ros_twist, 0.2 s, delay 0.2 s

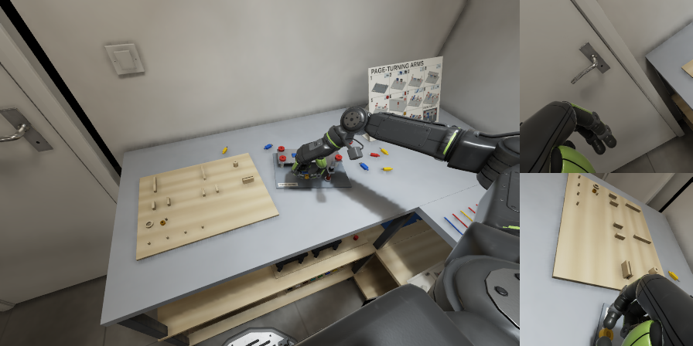R 455 -342 87, -5 0 -100, 49 87 -3, 2, tips 18 33 106, 19 58 109, 6 44 67, -10 41 60, -21 40 54. L 427 417 342, 0 -1 -100, -100 -1 0, 33, tips 15 -23 124, 24 -70 125, 6 -71 125, -10 -40 66, -21 -39 60. Base. Head -23 46. Camera 96 -31 573, 64 -27 -72, -39 -92 0

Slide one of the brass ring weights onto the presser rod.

right_twist: {linear: {x: 0.033, y: -0.176, z: 0.067}, angular: {x: -0.03, y: 0.04, z: -0.01}}
right_gripper: {position: 0.000}
right_thumb: {thumb_x: 0.000, thumb_y: 0.000, thumb_z: 0.000}
right_index: {index_x: 0.000, index_y: 0.000, index_z: 0.000}
right_middle: {middle_x: 0.000, middle_y: 0.000, middle_z: 0.000}
right_ring: {ring_x: 0.000, ring_y: 0.000, ring_z: 0.000}
right_little: {little_x: 0.000, little_y: 0.000, little_z: 0.000}
left_twist: {linear: {x: 0.000, y: -0.002, z: 0.001}, angular: {x: 0.00, y: 0.00, z: 0.00}}
left_gripper: {position: 0.033}
left_thumb: {thumb_x: 0.000, thumb_y: 0.000, thumb_z: 0.000}
left_index: {index_x: 0.000, index_y: 0.000, index_z: 0.000}
left_middle: {middle_x: 0.000, middle_y: 0.000, middle_z: 0.000}
left_ring: {ring_x: 0.000, ring_y: 0.000, ring_z: 0.000}
left_little: {little_x: 0.000, little_y: 0.000, little_z: 0.000}
cmd_vel: {linear: {x: 0.000, y: 0.000}, angular: {z: 0.00}}
head: {pan: 0.00, tilt: 0.00}
